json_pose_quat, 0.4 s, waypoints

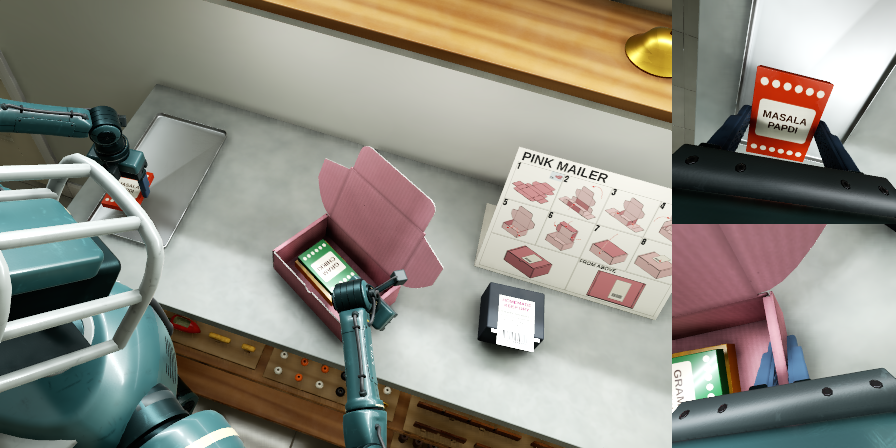R 562 -112 38, 50 0 -87, 1 -100 0, 10. L 304 468 68, 0 1 -100, 59 -81 0, 78. Base. Camera 70 -401 1186, 41 37 -84, 75 -66 7
{"right": {"position": [0.562, -0.112, 0.038], "rotation": [0.000, -0.966, -0.005, -0.259], "gripper": 0.010}, "left": {"position": [0.304, 0.468, 0.068], "rotation": [0.002, -0.951, -0.309, -0.002], "gripper": 0.078}, "base": [0.000, 0.000, 0.000]}

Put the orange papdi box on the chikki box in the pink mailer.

{"right": {"position": [0.561, -0.112, 0.039], "rotation": [0.000, -0.966, -0.006, -0.260], "gripper": 0.009}, "left": {"position": [0.304, 0.329, 0.106], "rotation": [0.002, -0.905, -0.425, -0.002], "gripper": 0.074}}
